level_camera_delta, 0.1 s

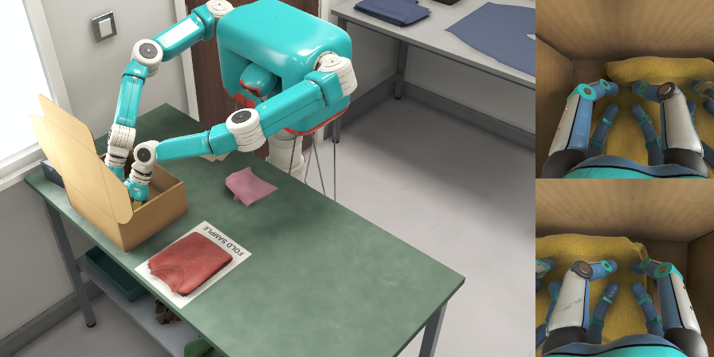R -531 1223 1351, -33 84 -43, -13 41 90, 30, tips 0 -22 124, 20 0 123, 0 21 123, -20 0 123. L -454 1220 1280, -41 83 -36, -90 -42 6, 29, tips 0 21 124, 20 0 123, 0 -21 123, -20 0 123. Base. Camera 1257, -2 64 76, 100 3 0

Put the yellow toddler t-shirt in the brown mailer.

R502479502500500500532t500490499i512500500m500523497r478500497 L502479501501500499525t500510500i512500500m500487499r488500501 B500500500
